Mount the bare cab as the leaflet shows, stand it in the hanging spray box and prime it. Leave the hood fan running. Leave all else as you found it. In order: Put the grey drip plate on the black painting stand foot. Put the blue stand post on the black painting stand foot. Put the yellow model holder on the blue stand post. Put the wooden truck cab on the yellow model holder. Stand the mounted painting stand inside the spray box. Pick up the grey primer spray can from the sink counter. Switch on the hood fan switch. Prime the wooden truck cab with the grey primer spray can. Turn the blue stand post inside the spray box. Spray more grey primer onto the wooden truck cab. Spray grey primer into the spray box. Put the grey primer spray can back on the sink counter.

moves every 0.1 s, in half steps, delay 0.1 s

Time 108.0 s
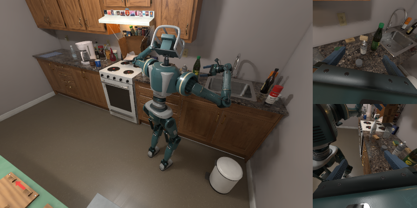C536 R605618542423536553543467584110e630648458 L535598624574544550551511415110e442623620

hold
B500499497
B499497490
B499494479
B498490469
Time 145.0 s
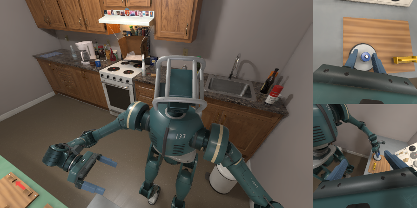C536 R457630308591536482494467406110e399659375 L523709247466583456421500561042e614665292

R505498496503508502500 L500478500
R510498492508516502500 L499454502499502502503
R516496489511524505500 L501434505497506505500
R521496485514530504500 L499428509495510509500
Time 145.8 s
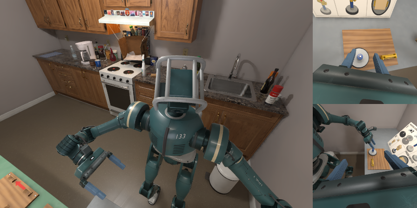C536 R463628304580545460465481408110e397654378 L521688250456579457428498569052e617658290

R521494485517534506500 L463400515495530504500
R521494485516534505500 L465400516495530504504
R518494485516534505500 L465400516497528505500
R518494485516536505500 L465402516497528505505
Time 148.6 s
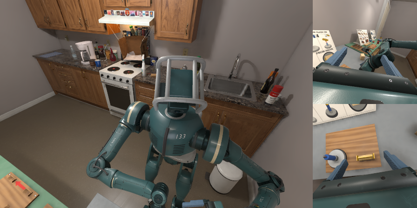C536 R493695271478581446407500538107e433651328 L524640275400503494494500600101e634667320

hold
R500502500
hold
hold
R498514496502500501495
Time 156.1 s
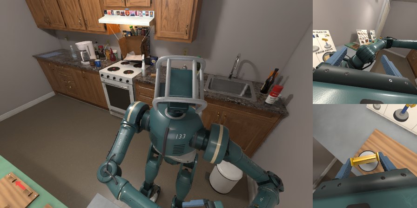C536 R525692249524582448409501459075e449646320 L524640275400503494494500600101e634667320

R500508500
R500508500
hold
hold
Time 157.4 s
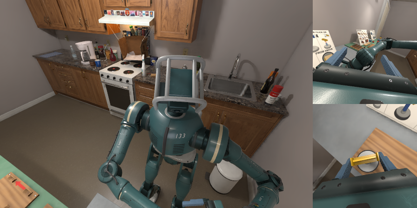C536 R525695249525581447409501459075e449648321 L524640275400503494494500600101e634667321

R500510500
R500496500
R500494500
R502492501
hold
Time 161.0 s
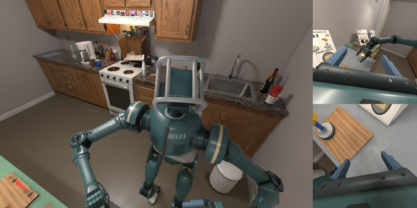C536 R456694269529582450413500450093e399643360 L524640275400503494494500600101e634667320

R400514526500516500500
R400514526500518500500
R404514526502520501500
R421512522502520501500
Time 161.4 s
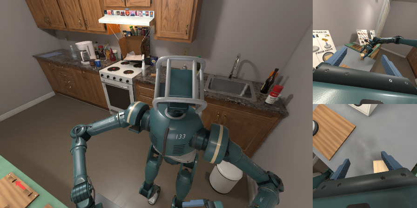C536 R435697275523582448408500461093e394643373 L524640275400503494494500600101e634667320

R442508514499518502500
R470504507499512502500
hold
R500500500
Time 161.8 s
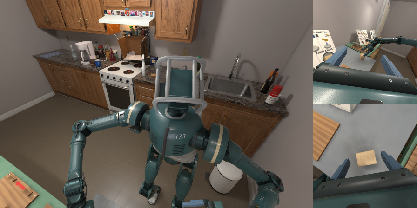C536 R422699278516582445404500472093e393642380 L524640275400503494494500600101e634667320

Re499492497
hold
hold
R500514496500500500495
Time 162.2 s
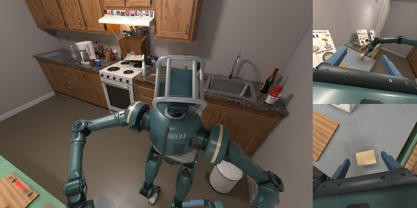C536 R422699278515582445404500473093e393641380 L524640275400503494494500600101e634667321

R502530492501500498489
R505546489
R506552487500500500497
R504548490
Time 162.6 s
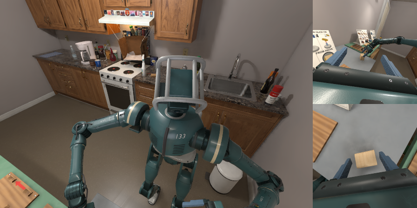C536 R422704277516583446404501473082e394644378 L524640275400503494494500600101e634667321

R500538496
R500526500
R502520501
hold
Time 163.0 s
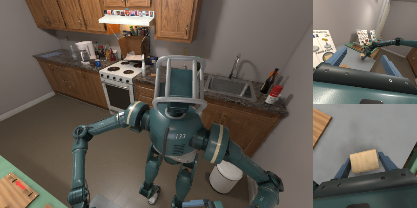C536 R423713276516583446404500472079e395648376 L524640275400503494494500600101e634667320

hold
hold
R498500499500500500460
R498500499500500500460
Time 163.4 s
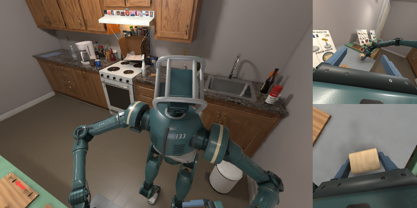C536 R423714275516583446404500473076e395648376 L524640275400503494494500600101e634667320

R500500500500500500460
R502500501500500500460
R500500500500500500490
R500500500500500500490
R500500500500500500490
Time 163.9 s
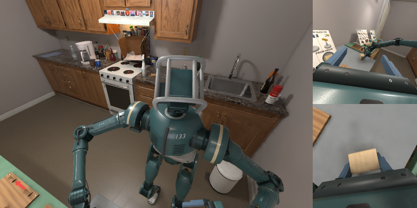C536 R423714275516583446404500473062e395648376 L524640275400503494494500600101e634667321

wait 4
R500478500
R500450500
R498418499 L500500500
R503402499
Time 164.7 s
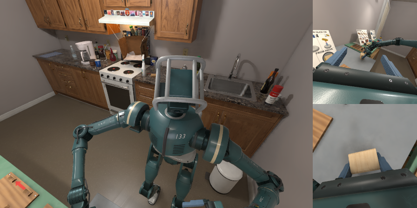C536 R423709275516582446404500473062e395646376 L524640275400503494494500600101e634667321

R511400497e492460502
R524414496e495464492
R542432493500498500500
R560452490500496500500
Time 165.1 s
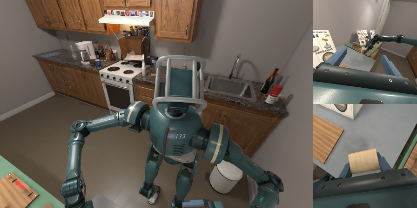C536 R425689275516582446404500473062e393638377 L524640275400503494494500600101e634667320

R581472486500496500500
R598488485500494500500
R606496483500494500500
R608500484500496500500
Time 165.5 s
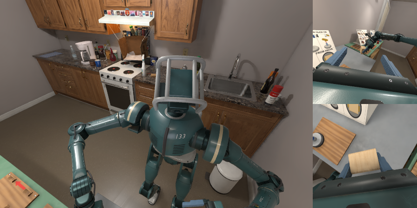C536 R441682273517583446405500469062e395637368 L524640275400503494494500600101e634667320

R608500484500496500500e533504431
R610500485500494500500e540500426
R608498484498494499500e543500430
R610500485498494499500
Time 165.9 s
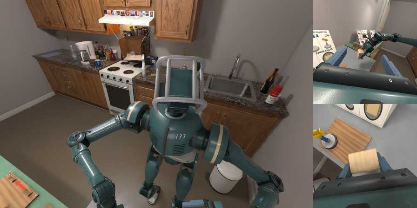C536 R468682269519583447406500465062e405639349 L524640275400503494494500600101e634667320

R608498484500496500500
R608498484500496500500
R608500484500494500500
R608500484
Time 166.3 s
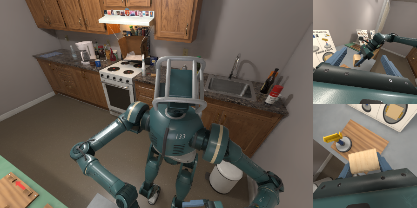C536 R488682266521583448407500463062e415640338 L524640275400503494494500600101e634667320

R610500485500496500500
R605498485498494499500
R587498488
R562498491
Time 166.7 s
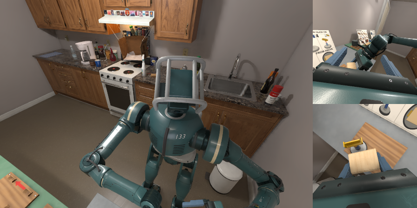C536 R511682263523583449409500459062e431641326 L524640275400503494494500600101e634667320

R531500495500498500500e526496488
R510500499e508492495
hold
hold
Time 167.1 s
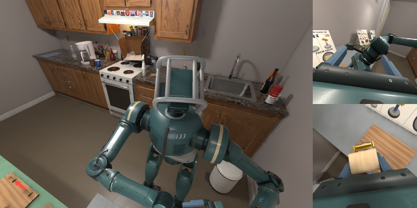C536 R519682261523583449409500458062e438640322 L524640275400503494494500600101e634667320

hold
hold
hold
R512502472
R523504446501500498500
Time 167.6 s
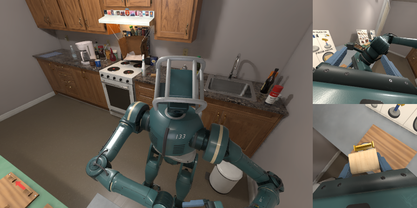C536 R520682259524583449409500458062e440640322 L524640275400503494494500600101e634667320

R530504436
R528502442499502497500
R517500464
hold
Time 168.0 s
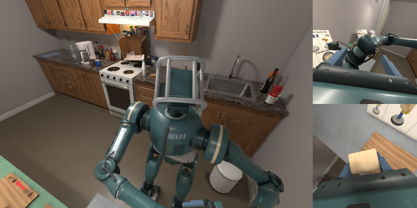C536 R526683248524583449409502459062e450640318 L524640275400503494494500600101e634667320

R501506498
R500514500
R500520500
R500518500
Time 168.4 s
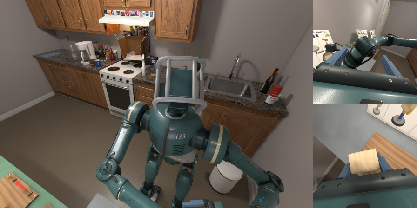C536 R526685248524583449409501459062e450641319 L524640275400503494494500600101e634667320

R500518500
R500518500
hold
hold
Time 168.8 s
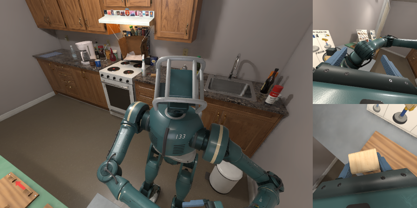C536 R526689248524582449409501459062e450643319 L524640275400503494494500600101e634667320

R500502500500500500522
hold
hold
hold
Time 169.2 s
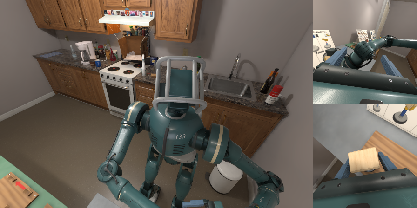C536 R526689248524582449409501459084e450643319 L524640275400503494494500600101e634667320

hold
hold
R491496518
R482492538
R473490552498498499500
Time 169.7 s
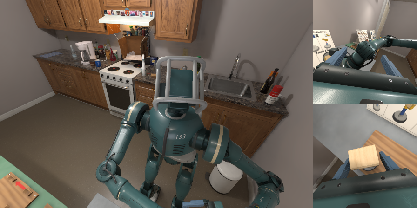C536 R525689250524582449409501459084e449643319 L524640275400503494494500600101e634667320

R469492554498492496495
R475502537495484492500
R484512511490474489495
R490520496489470487500
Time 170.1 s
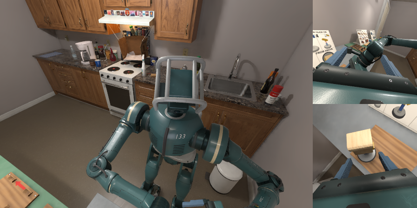C536 R519688259532580448413503451075e437644324 L524640275400503494494500600101e634667320

R491522492489468487496
R492522490489468487500
R489522491489470487495
R491522492488470485500
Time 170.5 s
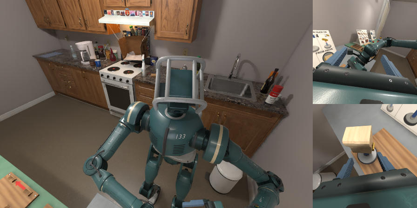C536 R517692257551571452427506432066e430649329 L524640275400503494494500600101e634667320

R489520491488470485496
R488520493488468485500
R488518493487468487495
R490520494487470487500
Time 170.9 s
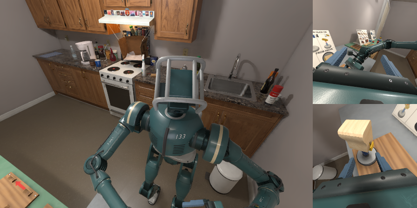C536 R515697256568561459444506417057e427655333 L524640275400503494494500600101e634667320

R490520494487470487496
R490520494488468485500
R489518495489468487500
R490516496490474489500
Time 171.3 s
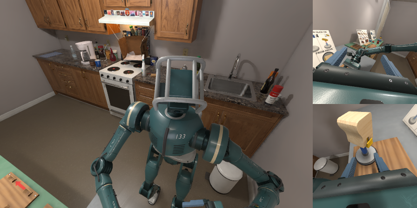C536 R512701254581551471464503407052e430665336 L524640275400503494494500600101e634667320

R494512499491482492500
hold
R500502500498496499497
hold
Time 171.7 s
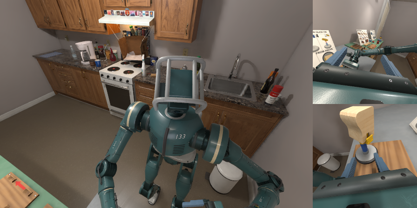C536 R511703254586545478475500403052e435669336 L524640275400503494494500600101e634667320

hold
hold
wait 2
R509506496
R520512494
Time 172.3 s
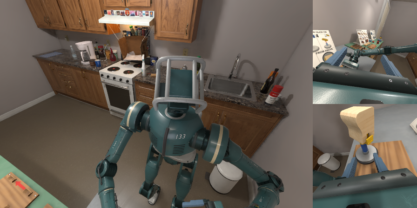C536 R511703254587545478476500403049e436669335 L524640275400503494494500600101e634667320

R533518492
R540518489500502500496
R542514488
R538508491499500502492
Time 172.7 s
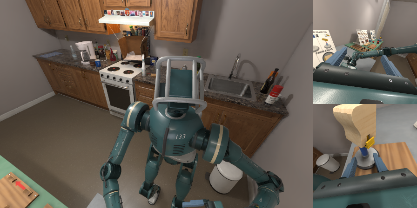C536 R518706252587545478475500403045e441670333 L524640275400503494494500600101e634667320

R536504491
R534500490500500500497
R529500492
R520500494
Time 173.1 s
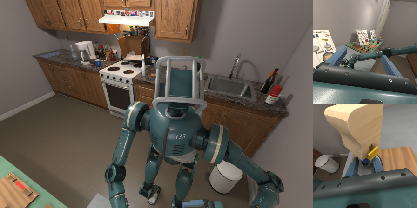C536 R526707250586545478476500403038e448669330 L524640275400503494494500600101e634667320

R509500496
hold
R500500500
R500500500500500500462
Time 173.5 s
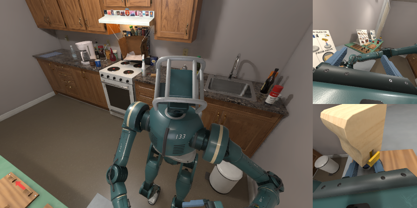C536 R528707249586545478475500403038e451669329 L524640275400503494494500600101e634667320

hold
hold
hold
hold
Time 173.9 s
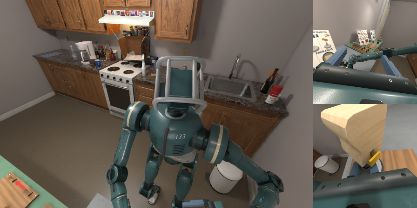C536 R528707249586545478475500403021e451669329 L524640275400503494494500600101e634667320

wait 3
R500484500
R499466502
R496444502
R491436506
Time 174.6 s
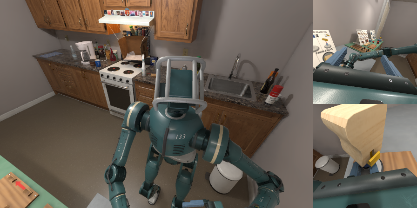C536 R528703249586546478475500403021e449668329 L524640275400503494494500600101e634667320

R476438513500506500500
R459448524500510500500
R443460536500514500500
R435466542501514498500
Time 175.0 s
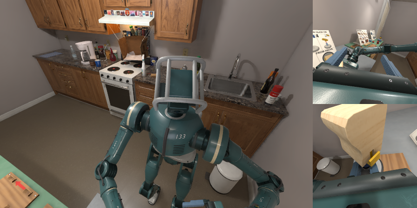C536 R521691253585546473470500405021e438664331 L524640275400503494494500600101e634667320

R431468544499514497500
R432468543498514499500
R429470543500516500500e424470555
R429470543500516500500
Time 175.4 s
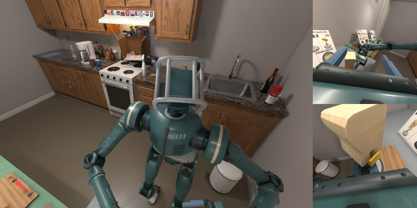C536 R505683263581545462458500409021e415659345 L524640275400503494494500600101e634667320

R431468544500516500500
R432468543500516500500
R430468542500516500500
R429470543500514500500
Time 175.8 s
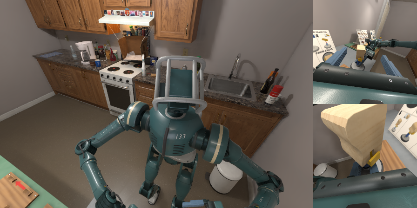C536 R492678272576546454448500414021e405654355 L524640275400503494494500600101e634667320

R429470543500514500500
R430470542500516500500
R430468542500516500500
R429468543500516500500
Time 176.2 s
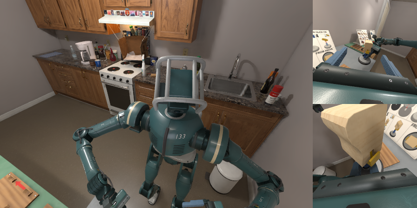C536 R476671281570546445439500421021e396648372 L524640275400503494494500600101e634667320

R431470544501514498500
R429470543500514500500
R429472543500516500500
R429470543500516500500
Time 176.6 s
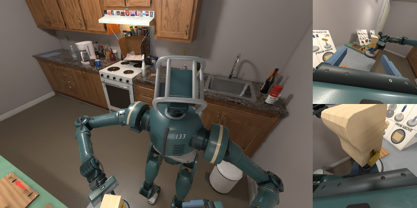C536 R461665290563546438430500429021e392642390 L524640275400503494494500600101e634667320

R429470543500516500500
R433472541500514500500
R444476534500512500500
R459482524500510500500
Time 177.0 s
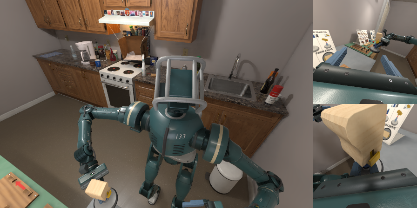C536 R446659299556545431422500437021e392635408 L524640275400503494494500600101e634667320

R478490513
hold
hold
hold
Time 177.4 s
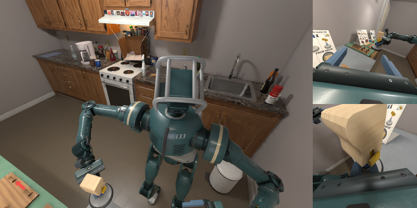C536 R442657302554545429420500440021e393632414 L524640275400503494494500600101e634667320

hold
R500490500e500488500 L500490500e500490500
R500474500e500472500 L500476500e500474500
R500458500e500460500 L500460500e500460500
R502450501e500454500 L502450501e501452498
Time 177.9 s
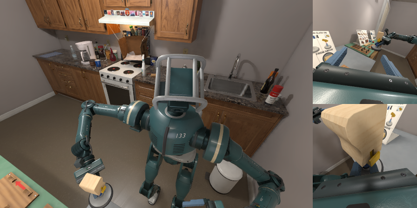C536 R442655302554545429420500440021e393629414 L524638275400503494494500600101e634665320

R502446501e500454500 L500446500e501450494
R500448500e500456500 L500450500e500454496
R500456500e500458500 L500456500e500458500
R500458500e500456500 L500458500e499458502
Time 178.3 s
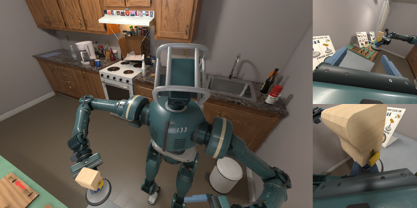C536 R442644302554546429420500440021e393619414 L524627275400503494494500600101e634654319

R500458500e500456500 L500460500e499458502
R500466500e500458500 L500468500e499464506
R500482500e500472500 L502482501e499478506
Le500494504
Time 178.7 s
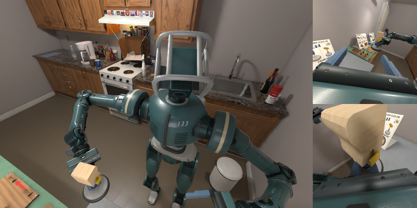C536 R442636302554545429420500440021e393610414 L524618275400503494494500600101e634646320

L500500500
hold
hold
hold
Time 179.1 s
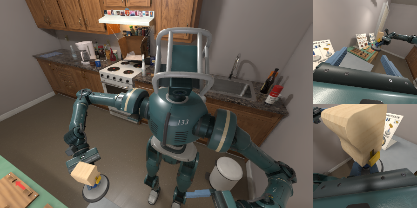C536 R442635302554546429420500440021e393609414 L524618275400503494494500600101e634645320

B499500498
B498499492
B497498483
R499498502 B495497474
B494496466
